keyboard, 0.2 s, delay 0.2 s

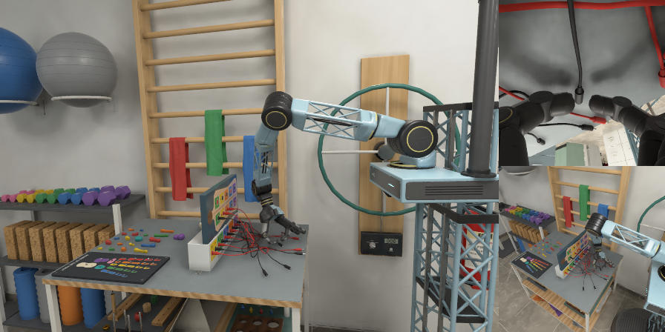R 122 575 1406, 27 90 -33, 89 -11 43, 16, tips 0 -21 158, 30 125 157, 0 18 160, -30 122 160. Camera 1394, -1 15 99, 100 4 0

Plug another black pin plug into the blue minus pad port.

> f1 s1 x1
